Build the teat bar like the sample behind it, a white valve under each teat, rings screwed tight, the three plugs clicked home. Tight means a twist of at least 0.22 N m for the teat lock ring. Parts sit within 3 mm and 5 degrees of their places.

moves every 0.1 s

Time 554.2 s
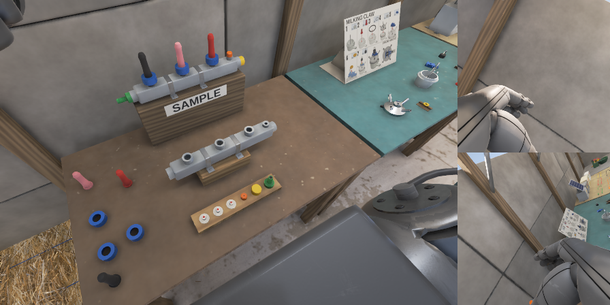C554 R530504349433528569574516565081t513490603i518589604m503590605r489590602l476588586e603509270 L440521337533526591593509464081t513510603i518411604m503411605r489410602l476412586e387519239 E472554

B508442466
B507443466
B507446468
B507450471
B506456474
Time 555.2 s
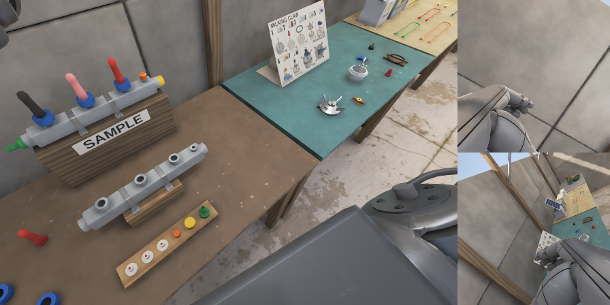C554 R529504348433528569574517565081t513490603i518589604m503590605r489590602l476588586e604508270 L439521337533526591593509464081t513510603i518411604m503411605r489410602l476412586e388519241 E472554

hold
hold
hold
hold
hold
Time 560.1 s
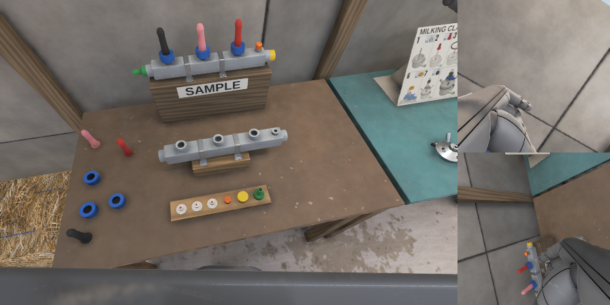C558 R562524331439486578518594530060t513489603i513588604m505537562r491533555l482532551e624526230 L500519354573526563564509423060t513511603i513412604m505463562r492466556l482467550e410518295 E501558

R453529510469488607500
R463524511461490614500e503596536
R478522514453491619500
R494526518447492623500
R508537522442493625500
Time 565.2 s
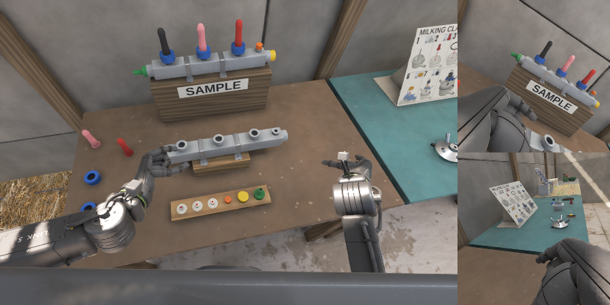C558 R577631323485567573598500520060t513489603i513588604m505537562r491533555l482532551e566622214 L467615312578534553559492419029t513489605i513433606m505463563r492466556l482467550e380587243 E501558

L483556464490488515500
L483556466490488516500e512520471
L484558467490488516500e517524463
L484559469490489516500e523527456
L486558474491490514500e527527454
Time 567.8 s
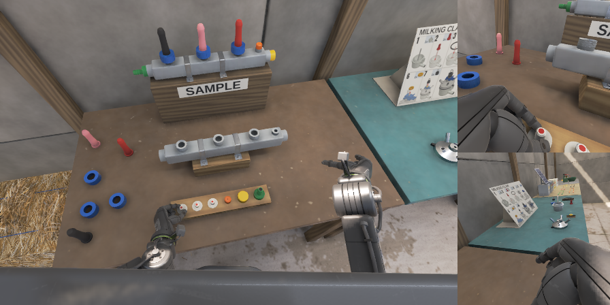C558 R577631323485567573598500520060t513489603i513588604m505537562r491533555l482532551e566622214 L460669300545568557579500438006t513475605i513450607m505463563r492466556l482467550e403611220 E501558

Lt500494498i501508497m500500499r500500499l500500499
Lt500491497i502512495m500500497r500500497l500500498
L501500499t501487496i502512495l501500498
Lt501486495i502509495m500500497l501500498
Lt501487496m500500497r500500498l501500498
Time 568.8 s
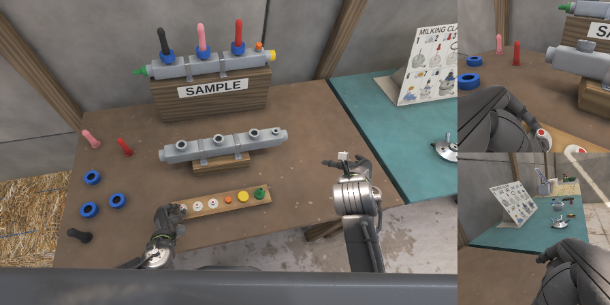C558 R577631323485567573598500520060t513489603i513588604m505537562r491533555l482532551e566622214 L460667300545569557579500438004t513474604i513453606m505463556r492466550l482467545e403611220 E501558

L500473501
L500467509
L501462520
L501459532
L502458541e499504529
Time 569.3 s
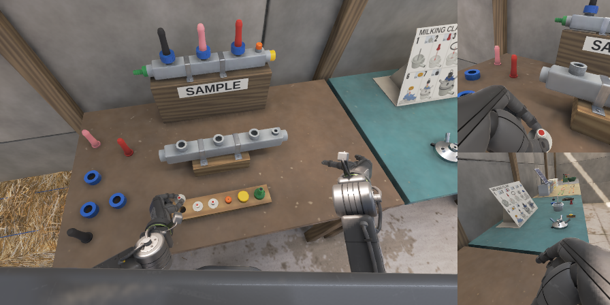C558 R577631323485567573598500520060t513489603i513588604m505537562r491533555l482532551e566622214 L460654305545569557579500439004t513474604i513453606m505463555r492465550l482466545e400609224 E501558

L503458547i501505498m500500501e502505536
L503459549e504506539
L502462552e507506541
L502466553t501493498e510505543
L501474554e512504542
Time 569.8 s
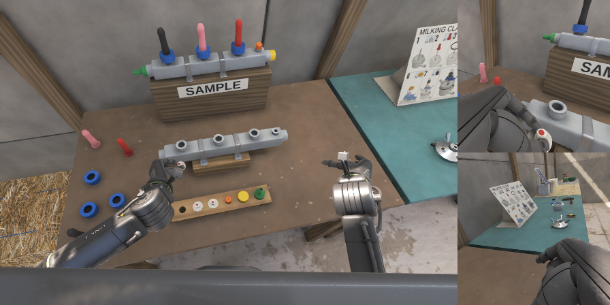C558 R577631323485567573598500520060t513489603i513588604m505537562r491533555l482532551e566622214 L461638326545569557579500439004t513474604i514453605m505463556r492465550l482466545e401611239 E501558

L501483552i501506498m500500499e513502539
L500494543t501493498i501507498e511502531
L500501531t501491497i501509497m500500498r499499499l500499499e509501521
L499504517t501490497i502510497m500500498r500499498
L500502507t501489497i502511496m500500498l500499498
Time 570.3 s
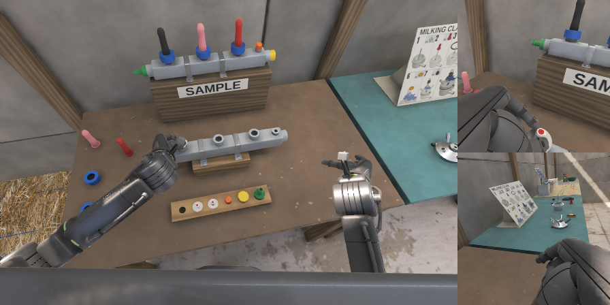C558 R577631323485567573598500520060t513489603i513588604m505537562r491533555l482532551e566622213 L461635342545569557579500438003t513473604i513452606m505463555r491465549l482465544e405612250 E501558

Lt500493498i501508497
Lt500496499i500505498l500501500
Lm500500501r500500501l500501501
Lm500500502l500501502
Lr500501502
hold
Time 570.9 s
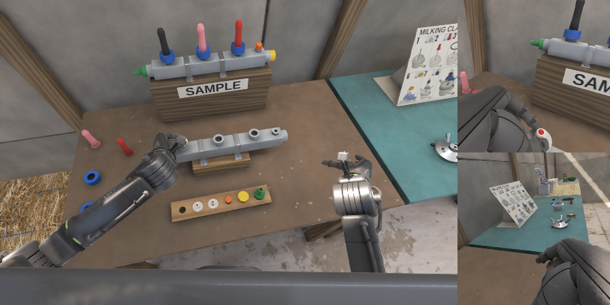C558 R577631323485567573598500520060t513489603i513588604m505537562r491533555l482532551e566622213 L461636343545569557579500438004t513474604i513452605m505463555r492465549l482466545e406612251 E501558

L500499498
hold
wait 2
L497498499501500499500
L494497499
L494500499501500499500
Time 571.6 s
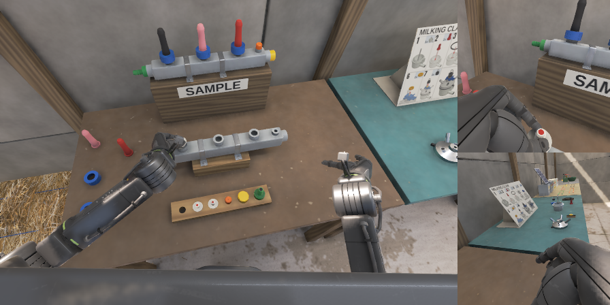C558 R577631323485567573598500520060t513489603i513588604m505537562r491533555l482532551e566622213 L460635343545568558579500438004t513474604i513452605m505463556r492465550l482466545e405612250 E501558

L496505499501500499500
L499509500
L500510500
L500510499t501494499
L500508498i501505499
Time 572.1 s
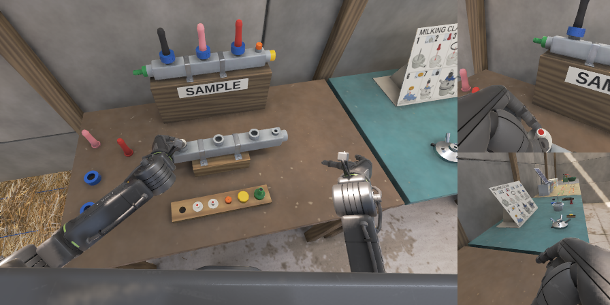C558 R577631323485567573598500520060t513489603i513588604m505537562r491533555l482532551e566622213 L459639343546567558579499438004t513474604i513452605m505463556r492465550l482466545e405612249 E501558

L500506498
hold
hold
Lt500496499
hold
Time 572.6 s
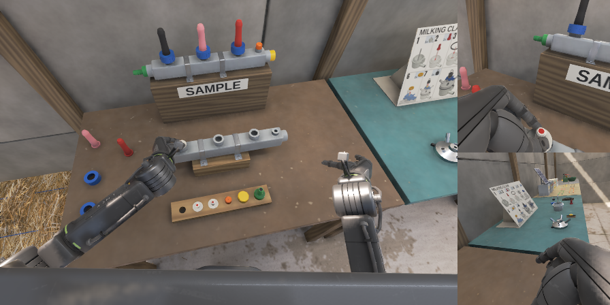C558 R577631323485567573598500520060t513489603i513588604m505537562r491533555l482532551e566622213 L460640343546567558579499438003t514473604i514451606m505463556r492465550l482466545e406613248 E501558

hold
Lt500498499i500503499
L499498498t500499500i500499500
Lt500501500
L499497497t500502500i500498500
L496493493t500503500i500498500
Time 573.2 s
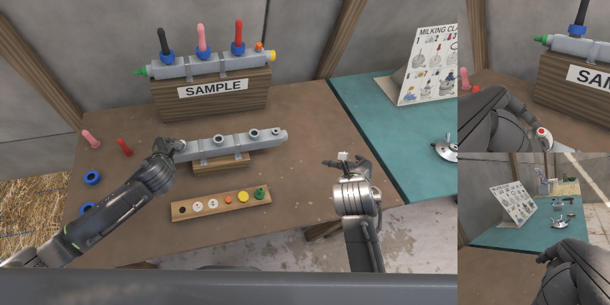C558 R577631323485567573598500520060t513489603i513588604m505537562r491533555l482532551e566622213 L459640342546567558579499438006t513474604i514450606m505463556r492465550l482466545e405613248 E501558

L493489486t500503500i499497500
L495494472500501500500t500508500i499490499m500500502r500500502l500500501e484492484
L500504458499503501500t499513500i499486499m500501504r500501503l501501502e484492475
L507514447499505502500t500513500i500486499m500501504r500502503l501502503e486493468
L511522440498507502500t500507500m500500504r500501503e488494463
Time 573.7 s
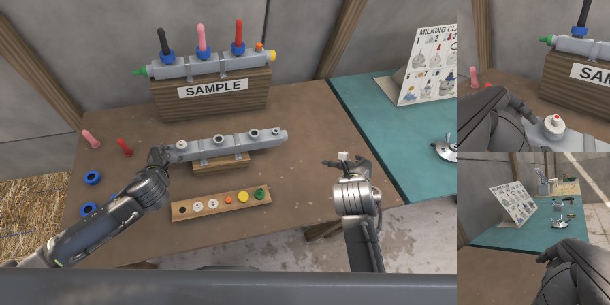C558 R577631323485567573598500520060t513489603i513588604m505537562r491533555l482532551e566622213 L458639331547568557577500436024t513487605i513436605m505464559r492466552l482467547e400610241 E501558

L514526437498508502500t500502500m500500503l500500501e490494462
L515528436498509502500i500499500l500500501e492494462
L515528438498508502500r500500501e495494464
L515528443498507502500l500500501e498495468
L513526455498506501500
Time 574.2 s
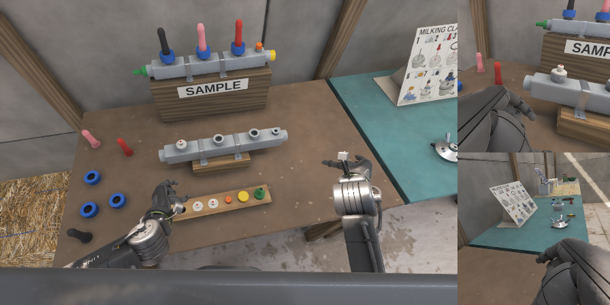C558 R577631323485567573598500520060t513489603i513588604m505537562r491533555l482532551e566622214 L464651306550571549570500428028t513489605i513432605m505464562r492467555l482468549e397608226 E501558

L511522468
L508514481l500499501
hold
hold
hold
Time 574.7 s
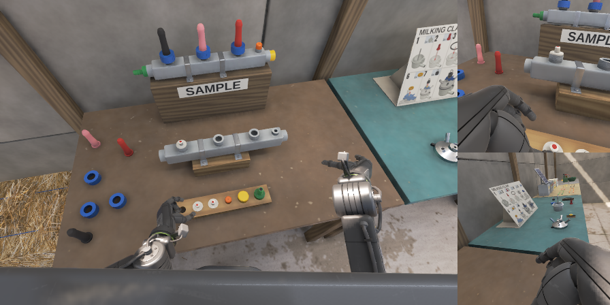C558 R577631323485567573598500520060t513489603i513588604m505537562r491533555l482532551e566622214 L467656297552572547567500426028t513489605i513432605m505464562r492467555l482467550e398608221 E501558

hold
L505508504t500497500i500503500
L510516508500501501500t500495500i500505500
L513523511
L513525511t500495500i500505500
L510524508t500496500i500504500
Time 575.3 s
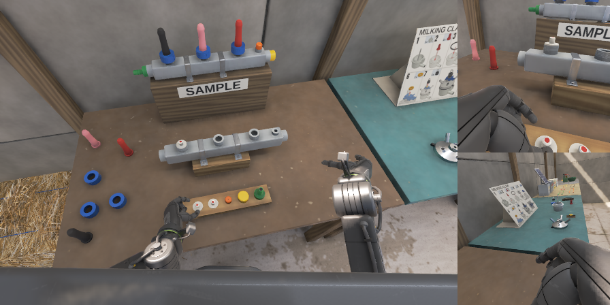C558 R577631323485567573598500520060t513489603i513588604m505537562r491533555l482532551e566622214 L471663300552572546567500426021t513484605i513437605m505464562r492467555l482467550e404612223 E501558

L507520505t500496500i500504500
L504514503t500496500i500504500
L502509501t500496500i500504500
Lt500495500i500504500
Lt500495500i500504500
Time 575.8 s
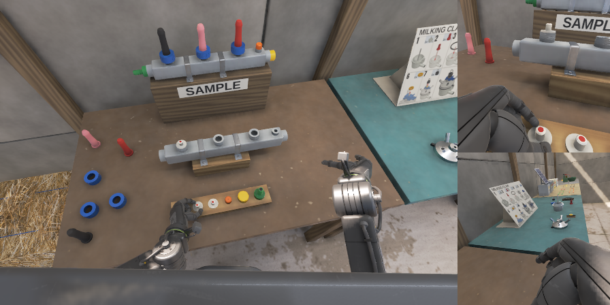C558 R577631323485567573598500520060t513489603i513588604m505537562r491533555l482532551e566622214 L473669302552572546567500426012t513478605i513443605m505464562r492467555l482467550e407615224 E501558

Lt500495500i500504500
Lt500495500i500504500
Lt499495500i500504500
Lt499495500i500505500
Lt500496499i500503499
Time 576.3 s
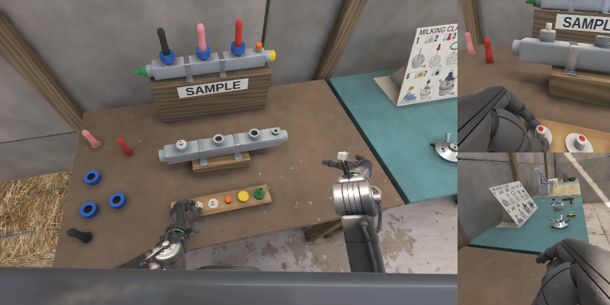C558 R577631323485567573598500520060t513489603i513588604m505537562r491533555l482532551e566622214 L473669302552572546567500426005t513473605i513448606m505464562r492467555l482467550e407615224 E501558

Lt501492497i501507497m500500499r500499499l500500499
Lt502487495i502511496m500500497r500500498l500500498
Lr500500497l501500498
Lt502486496m500500497l501500498
L500499500m500500497r500500498l501500498
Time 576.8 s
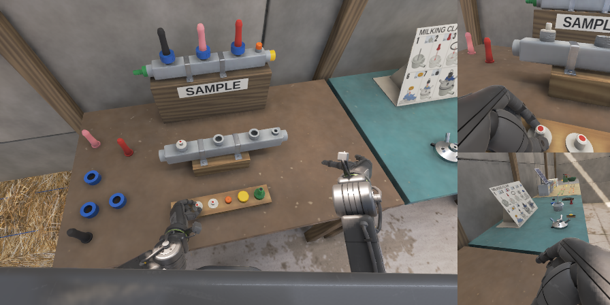C558 R577631323485567573598500520060t513489603i513588604m505537562r491533555l482532551e566622214 L473669302552572546567500426004t513473605i513448605m505464559r492467552l483467548e407615224 E501558

L500493500r500500498l500500498e496498503
L500486500m500500497r500500498l500500498e494497503
L500478500e492496503
L501473501t501490497i501508498m500500497r499500498l500500498
L504466510t501494498i500505499m500499498r499499499
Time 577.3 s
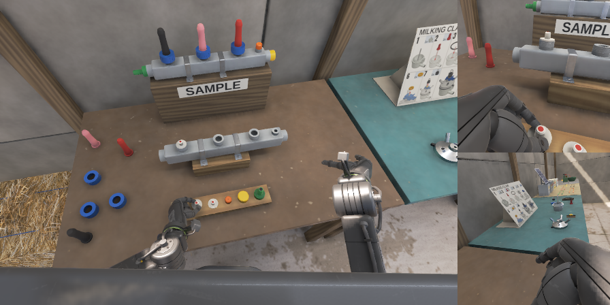C558 R577631323485567573598500520060t513489603i513588604m505537562r491533555l482532551e566622214 L473663302551572546567500426004t512473605i514449605m506463555r492467550l482467545e405613224 E501558

L508460521500501500500t501492497i500506498m500499499l500499499
L513456535500502500500t501496499i500504499r500498500e505506530
L517456545500503500500t500495499m500500501e510508540
L519457551500504500500t500494498i501506498e515508547
L520458554500504500500t500493498i501507498r500499499e518507550
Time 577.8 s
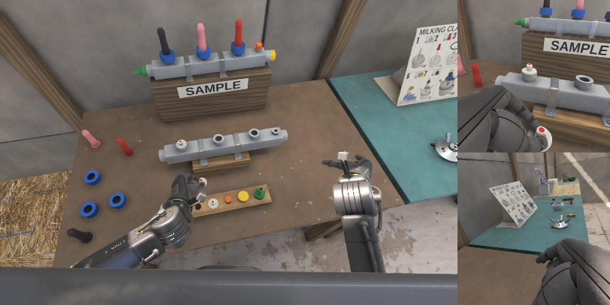C558 R577631323485567573598500520060t513489603i513588604m505537562r491533555l482532551e566622214 L478646316552572545565500424002t512471604i513449605m506463554r492465549l482466544e408616236 E501558

L521460556500504500500t501492497i502509497m500500499l500499499e521505553
L521464557501504500500t501491497i502509497e524502554
L521472558t501490496i502511496r500500499e526499552
L521480556501503500500t501490497e526497548
L517492546m500499499
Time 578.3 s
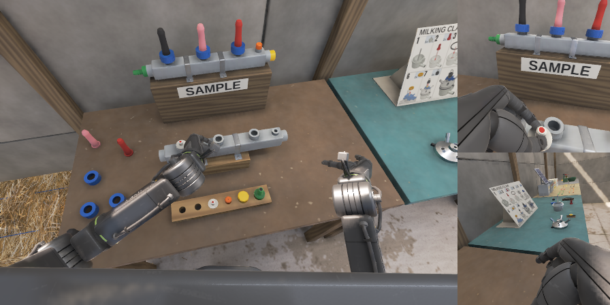C558 R577631323485567573598500520060t513489603i513588604m505537562r491533555l482532551e566622213 L486634339554572543561501421001t512470604i514450605m506463554r492464548l482465543e417617257 E501558

L513500534r500499499
L507504520500501499500
hold
Lt501491497i501509497
Lt500495499i500505499
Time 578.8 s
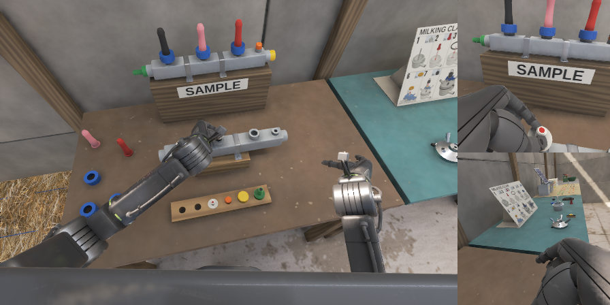C558 R577631323485567573598500520060t513489603i513588604m505537562r491533555l482532551e566622213 L490634349556572542560500420002t512470604i514450605m506462553r492464547l482465543e422616264 E501558

Lt500496499i500504499m500501502r500501501
Lr500501502l500501501
L499501498500500499500m500501503
L497502498501500495500l500501502
L496505497501500494500
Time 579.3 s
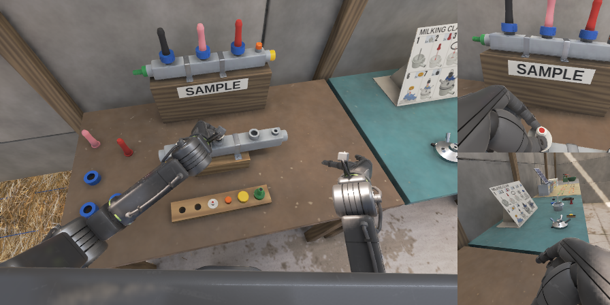C558 R577631323485567573598500520060t513489603i513588604m505537562r491533555l482532551e566622213 L489634349557571542560499420002t512471604i513450605m506463555r492465549l482466544e421616263 E501558

L496508498
L498510498
L500510499
L500510499
L500509499
